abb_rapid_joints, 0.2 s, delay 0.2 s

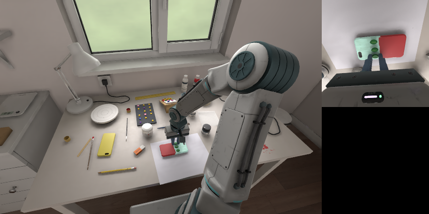R joints 42 27 43 133 -37 31 29, 416 -27 772, 0 0 -100, -2 100 0, 19. Torso joints 403. Base. Head -11 42. Camera 5 134 1421, 72 -14 -67, -20 -98 0
MoveAbsJ [41.8,27.3,43.0,133.3,-36.8,31.4,29.1], vmax, fine, tool0;
g_MoveTo 18.8;
Set_torso [403.1];
Set_base [0.0,0.0,0.0];
Set_head [-11.3,42.4];

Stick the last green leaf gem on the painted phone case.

MoveAbsJ [41.8,27.3,43.0,133.3,-36.7,31.4,29.1], vmax, fine, tool0;
g_MoveTo 19.2;
Set_base [0.1,0.0,0.0];
